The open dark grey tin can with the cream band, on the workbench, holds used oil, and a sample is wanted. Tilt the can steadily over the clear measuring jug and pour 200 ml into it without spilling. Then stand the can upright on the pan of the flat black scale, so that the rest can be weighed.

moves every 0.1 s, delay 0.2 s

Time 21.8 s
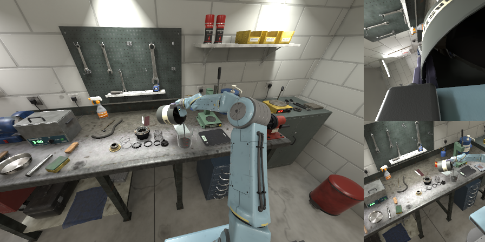C533 R486593433423536553530593480003e556552334

hold
hold
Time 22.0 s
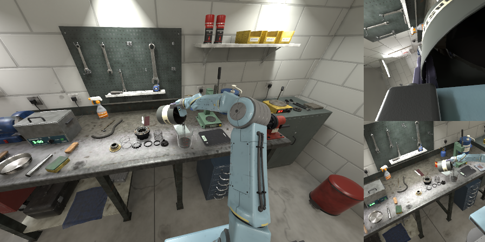C533 R486593433423536553530593480003e556552334

hold
hold
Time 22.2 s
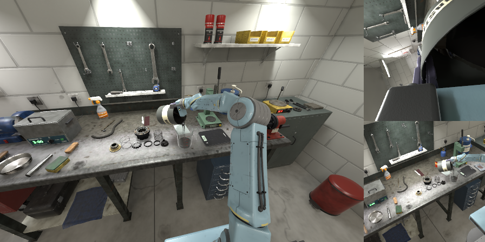C533 R486593433423536553530593480003e556552334

hold
hold
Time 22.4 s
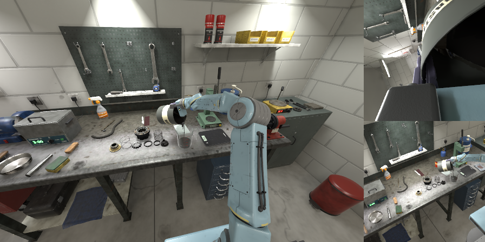C533 R486593433423536553530593480003e556552334

hold
hold
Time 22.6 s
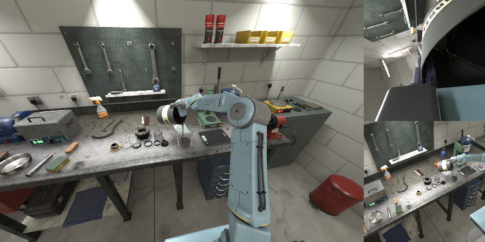C533 R486593433423536553530593480003e556552334

hold
hold
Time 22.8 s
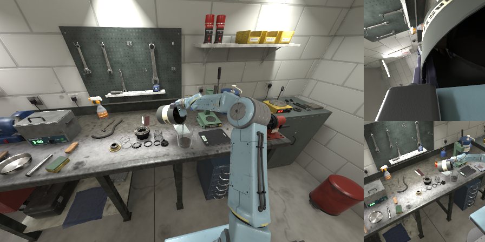C533 R486593433423536553530593480003e556552334

hold
hold
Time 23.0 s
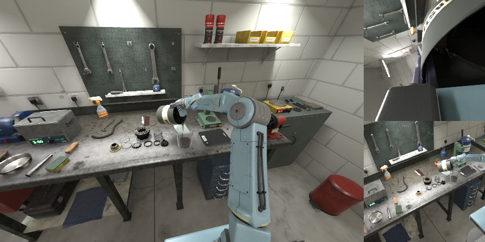C533 R486593433423536553530593480003e556552334

hold
hold
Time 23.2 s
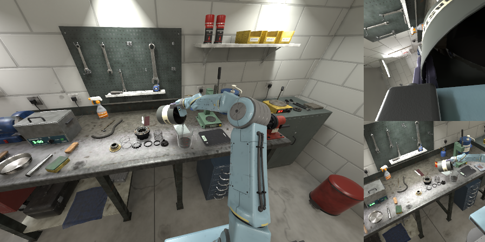C533 R486593433423536553530593480003e556552334

hold
hold
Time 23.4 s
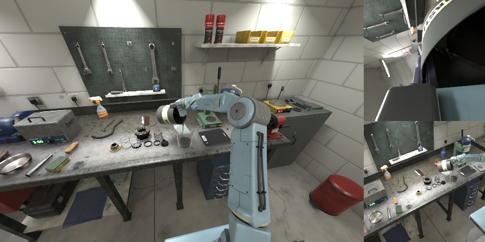C533 R486593433423536553530593480003e556552334

hold
hold
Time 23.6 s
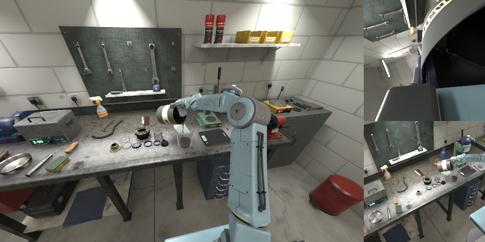C533 R486593433423536553530593480003e556552334

hold
hold
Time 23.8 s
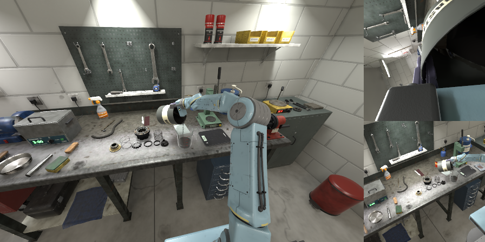C533 R486593433423536553530593480003e556552334

hold
hold
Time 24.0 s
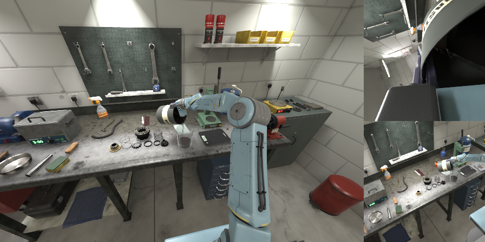C533 R486593433423536553530593480003e556552334

R499499501499500499500
R497500502498500497500
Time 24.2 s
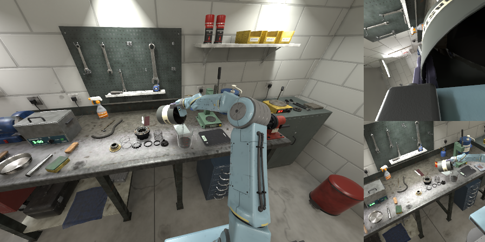C533 R486593433423536553530593480003e556552334

R493500503497500495500
R492500505496500493500
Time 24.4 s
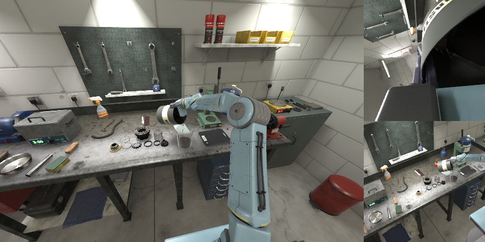C533 R486594433424539552532592478003e553552334

R491498505495500492500
R492497505495500493500
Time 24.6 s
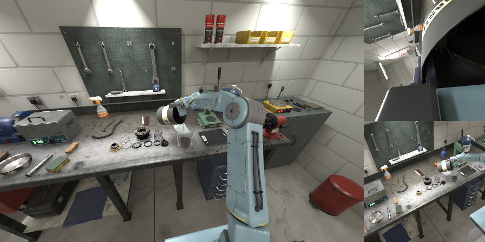C533 R484594434426544550537590475003e548551334

R494497504497500494500
R496499504498501496500
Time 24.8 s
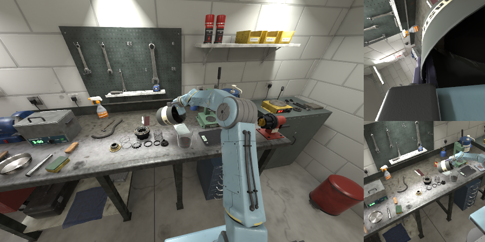C533 R483594435428550548541587472003e545551334

R498498502
R499498500
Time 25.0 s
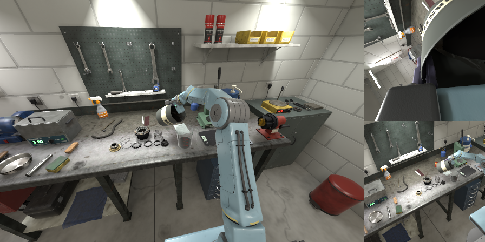C533 R481594436432556546547583468003e539553335

hold
hold
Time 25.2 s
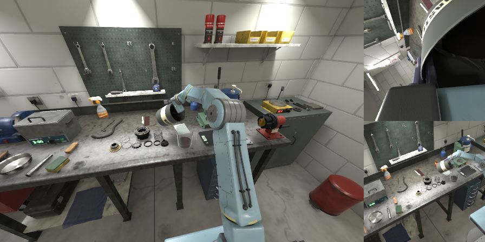C533 R480594437432557547547582468003e539553335

hold
hold
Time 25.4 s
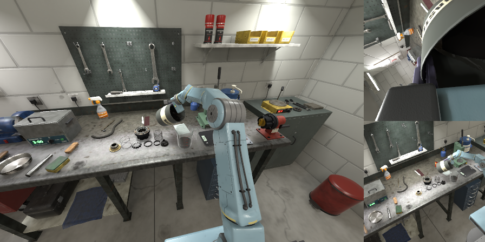C533 R480594437432557547547582468003e539553335

hold
hold
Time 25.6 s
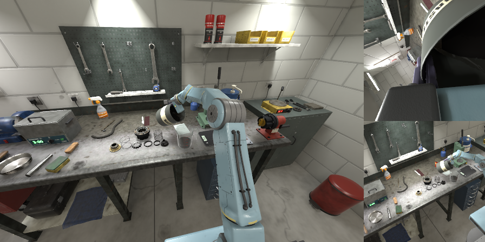C533 R480594437432557547547582468003e539553335

hold
R501498499500500500500
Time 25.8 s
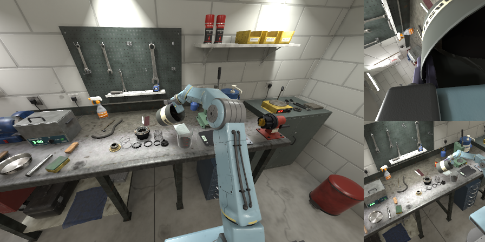C533 R480594437432557547547582468003e539553335

hold
hold
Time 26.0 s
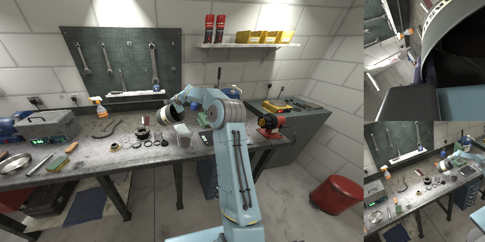C533 R480594437432557547547582468003e539553335

R500498500
hold
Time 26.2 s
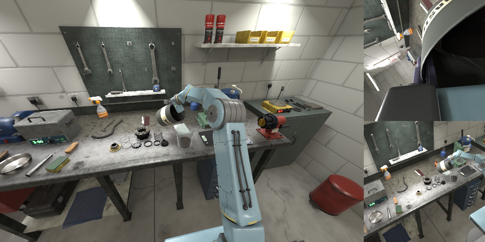C533 R481594437432557546547582467003e539553335

hold
hold
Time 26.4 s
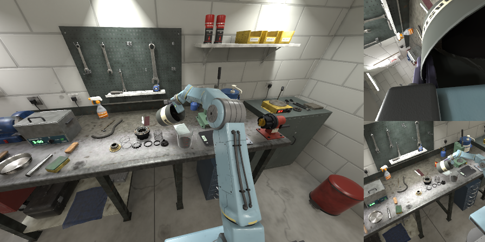C533 R480594437432557546547582467003e539553335

hold
R503493497500498499500
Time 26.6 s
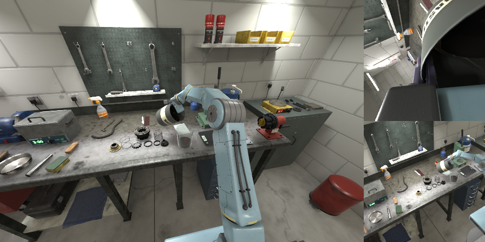C533 R480594437432557546547582467003e539553335

R505488495499496497500
R509481492498495495500
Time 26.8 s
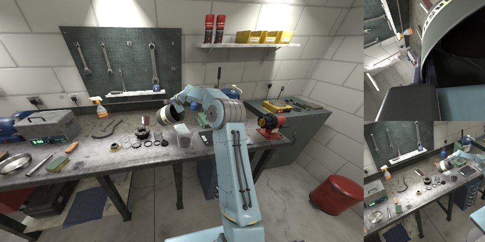C533 R480594436432558546547582467003e539553335

R511476489496493494500
R516473486496491492500
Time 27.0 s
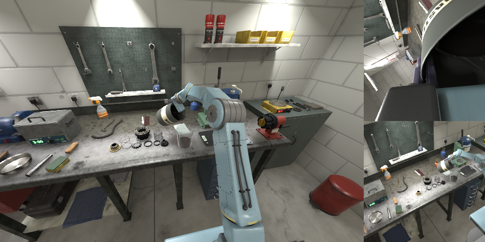C533 R482591435433561542552579468003e538552335

R519474484496489490500
R522482484496489490500
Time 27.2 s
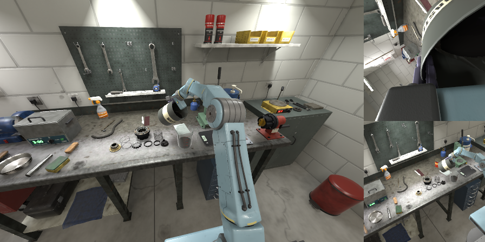C533 R485586432434566536558575467003e538552334

R524492486496489490500
R526499487497488490500
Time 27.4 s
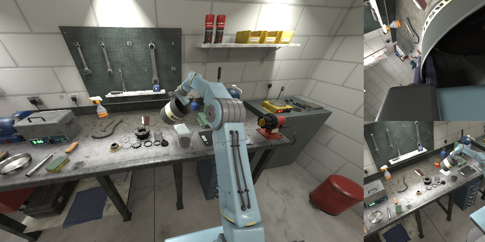C533 R489581429438573528567568470003e538552335

R527502487497488489500
R529505488498488488500
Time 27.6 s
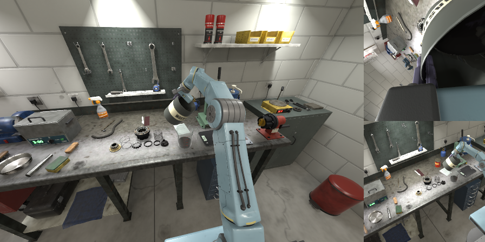C533 R494580426441578522573563472003e538553336

R531507489498488488500
R533510491498488489500
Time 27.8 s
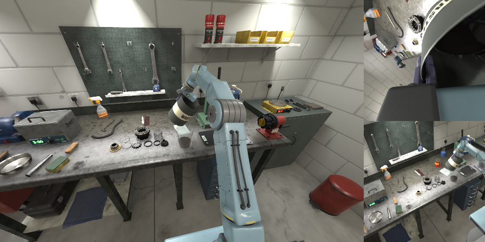C533 R501581423448584513582554479003e540554337

R534512492499488488500
R534515494499488488500
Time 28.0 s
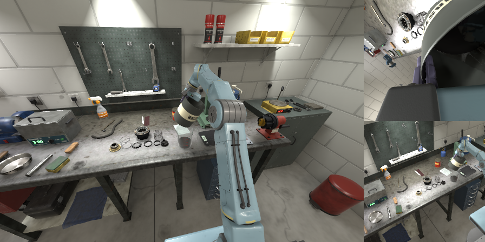C533 R508583421455589507588546486003e541555338

R535517495500487488500
R536518498501487488500
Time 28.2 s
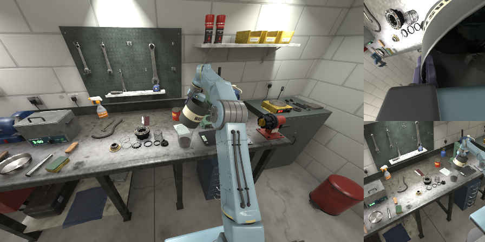C533 R515587419463593503592538494003e543555338

R536519499501488488500
R537519501501488488500
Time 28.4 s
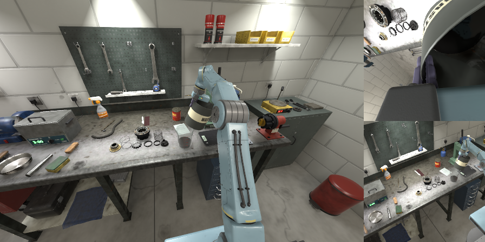C533 R523591419470595500595530503003e544555338

R536520503501488488500
R536524505502487488500
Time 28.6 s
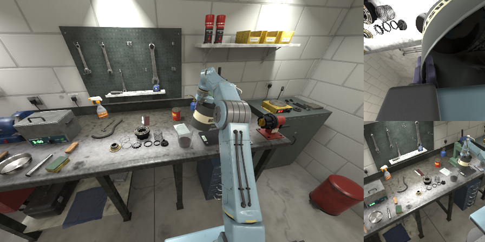C533 R531595419479598498597522512003e546556339

R534526506503487490500
R533531507503486491500
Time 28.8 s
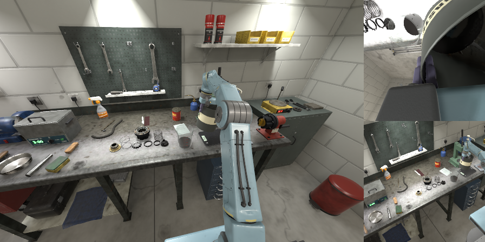C533 R539600419487599497597513521003e548557340

R530534507503486492500
R525536507502486495500
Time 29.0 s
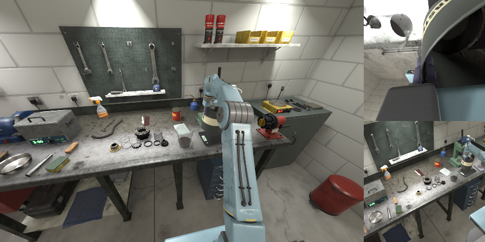C533 R546607421494600498595506532003e550558340

R521535506501487497500
R514531504501492499500
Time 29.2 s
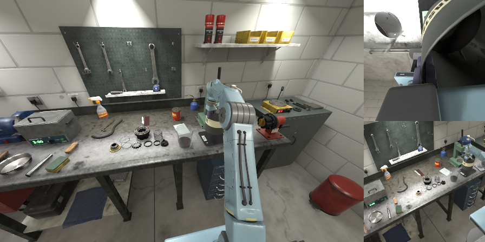C533 R551613422498600499592502540003e551558341

R507527501
R502520500
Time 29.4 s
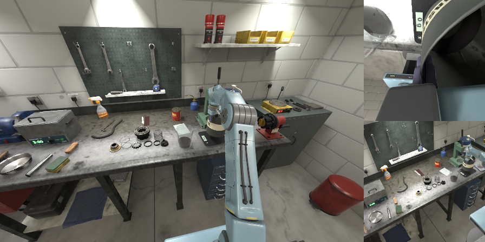C533 R556624424499600499586501550003e555562343

R500514500
R500509500
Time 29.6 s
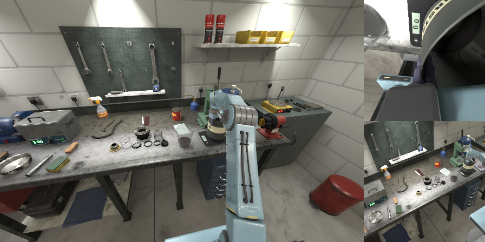C533 R557630424498600499586502551003e556563344

R501505500
R500502500
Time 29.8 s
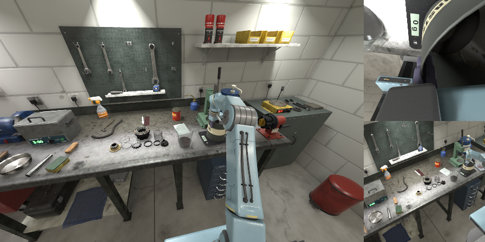C533 R557633424499600500586501551003e556563345

hold
hold
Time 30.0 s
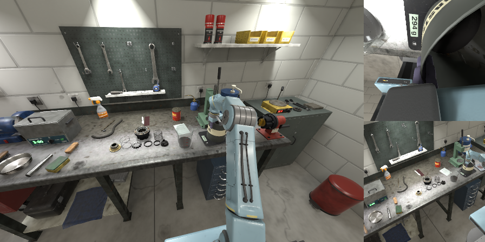C533 R558634424500600500586500551003e556563345

hold
R501502500500500500519
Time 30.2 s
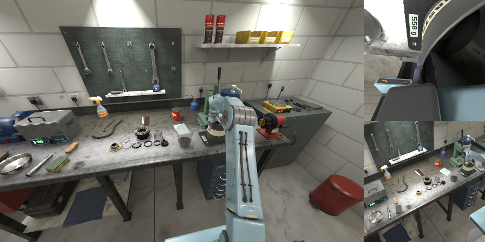C533 R557634424500600500586500551003e555563345

hold
hold
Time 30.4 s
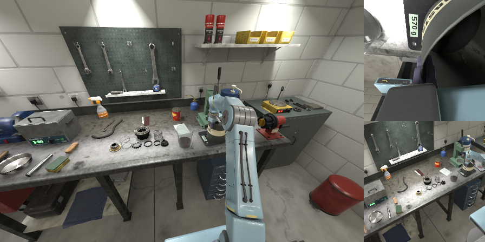C533 R557634424500600500586500551004e555563345

hold
hold
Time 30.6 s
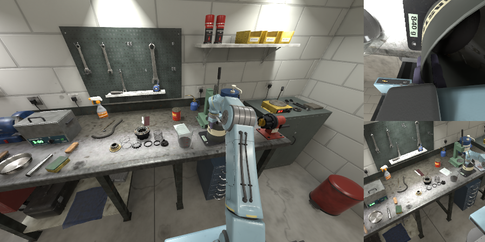C533 R558634424501600500586500551025e555564345

R500500500
R499500500
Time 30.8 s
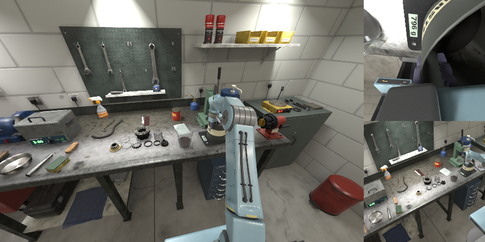C533 R558634424501600500586500551025e555564345

R498500499
R496494498
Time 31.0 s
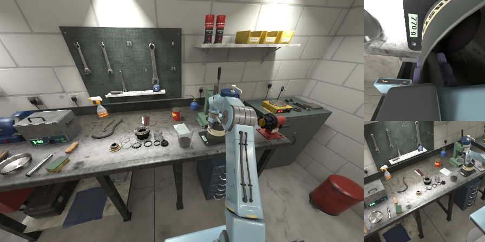C533 R558634424501600500586500551025e555563345

R495484497
R495472497500500500540
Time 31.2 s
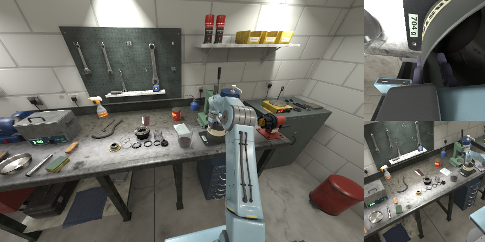C533 R557634424500600500586500551025e555563344

R498462499500500500540
R500457495500500500540
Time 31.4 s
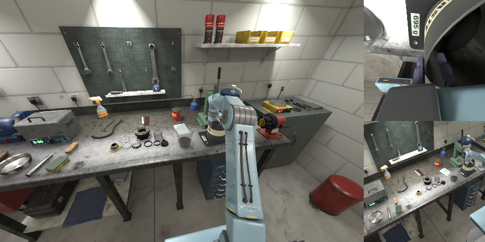C533 R556631423500600500586500551025e555562344

R500460485500500500535
R499469473
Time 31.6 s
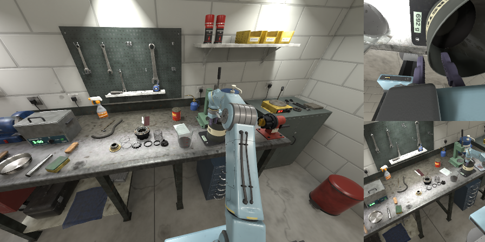C533 R556620423500600500586500551044e553559341

R499480462
R500489457
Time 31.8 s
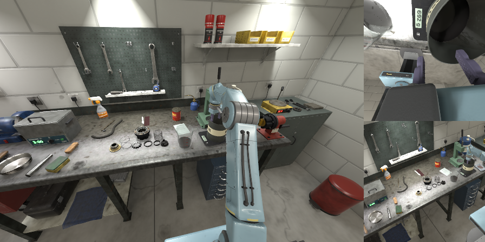C533 R555612419501600500586499551071e553553335

R499491455
R499492457
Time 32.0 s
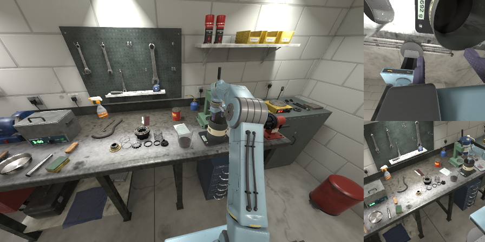C533 R555609409500600500586499551072e553545326

R499492459
R500493465
